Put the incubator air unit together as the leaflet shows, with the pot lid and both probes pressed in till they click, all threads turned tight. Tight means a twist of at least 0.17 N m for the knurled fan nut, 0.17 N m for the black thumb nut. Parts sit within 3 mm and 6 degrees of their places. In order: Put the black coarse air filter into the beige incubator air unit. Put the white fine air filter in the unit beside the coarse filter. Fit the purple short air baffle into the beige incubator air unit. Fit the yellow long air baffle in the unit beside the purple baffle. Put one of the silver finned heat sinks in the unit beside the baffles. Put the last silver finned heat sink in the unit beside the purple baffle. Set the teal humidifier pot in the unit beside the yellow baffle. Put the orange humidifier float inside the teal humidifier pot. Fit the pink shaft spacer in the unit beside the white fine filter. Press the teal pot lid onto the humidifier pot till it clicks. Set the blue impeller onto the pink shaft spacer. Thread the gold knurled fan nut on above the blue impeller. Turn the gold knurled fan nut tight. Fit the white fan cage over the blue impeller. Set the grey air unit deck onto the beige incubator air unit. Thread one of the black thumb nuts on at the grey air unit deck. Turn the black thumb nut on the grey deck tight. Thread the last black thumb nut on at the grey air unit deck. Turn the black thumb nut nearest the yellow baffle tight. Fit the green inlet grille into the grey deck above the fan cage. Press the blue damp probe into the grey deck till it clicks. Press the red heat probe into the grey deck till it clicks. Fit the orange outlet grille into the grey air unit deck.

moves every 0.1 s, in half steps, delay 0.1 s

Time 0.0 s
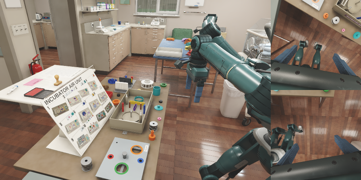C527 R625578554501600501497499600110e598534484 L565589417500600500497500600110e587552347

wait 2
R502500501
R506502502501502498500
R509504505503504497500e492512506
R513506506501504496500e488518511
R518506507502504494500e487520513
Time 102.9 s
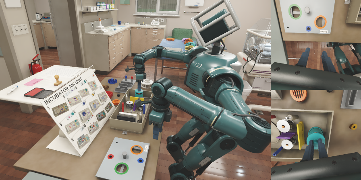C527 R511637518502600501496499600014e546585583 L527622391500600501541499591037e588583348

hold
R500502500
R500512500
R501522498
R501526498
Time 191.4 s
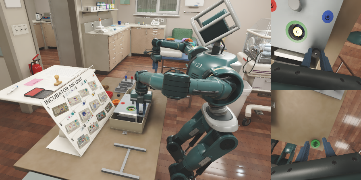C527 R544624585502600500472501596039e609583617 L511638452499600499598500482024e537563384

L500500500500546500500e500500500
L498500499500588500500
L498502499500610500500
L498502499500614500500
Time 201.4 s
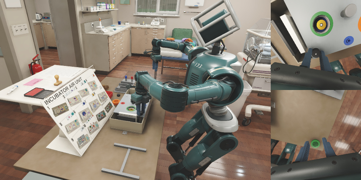C527 R544624585502600500472501596039e609584617 L511638452500600500574501567024e536574381

L500500500500500500510
L500500500500500500506
hold
hold
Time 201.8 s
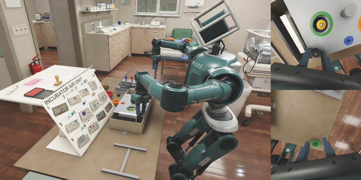C527 R544624585502600500472501596039e609584617 L511638452500600500574501567030e536574381

L500500500500476500500
L500500500500434500500
L500500500500402500500
L500500500500390500500e499492504
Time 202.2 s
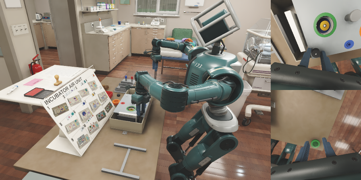C527 R544624585502600500472501596039e609584617 L511638452500600500551500586030e536574381

L500500500500386500500
L500500500500386500500
L500502500500390500500e500492503
L500500500500388500500
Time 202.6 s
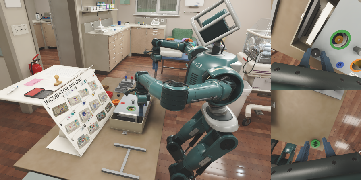C527 R544624585502600500472501596039e609583617 L511638452500600500472500596030e536572381

L500498500500388500500
L502500501500388500500
L500500500500388500500e500492503
L499500502500388500500
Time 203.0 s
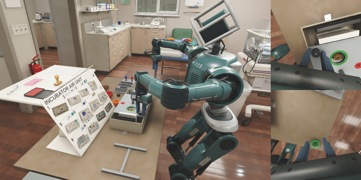C527 R544624585502600500472501596039e609583617 L511639452500600500412500547030e537571382

L500500500500388500500
L500500500500386500500e500492503
L500500500500388500500
L500500500500388500500
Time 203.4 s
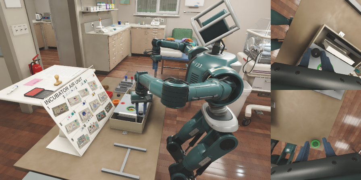C527 R544624585502600500472501596039e609583617 L511638452500600500405500468030e537569382

L500500500500388500500e502490501
L500500500500388500500
L500500500500388500500
L500500500498388499500
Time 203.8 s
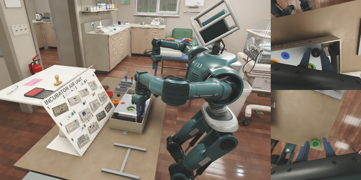C527 R544624585502600500472501596039e609583617 L511638452499600500458500409030e537568382

L500500500498388499500e501484506
L500500500500388500500
L500500500499388502500
L500500500500388500500
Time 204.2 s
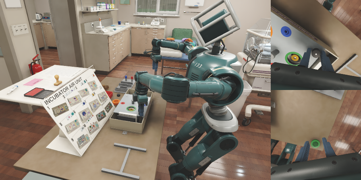C527 R544624585502600500472501596039e609583617 L511638452499600500536500407030e537565383

L500500500500412500500
L500500500500454500500
L500500500
hold
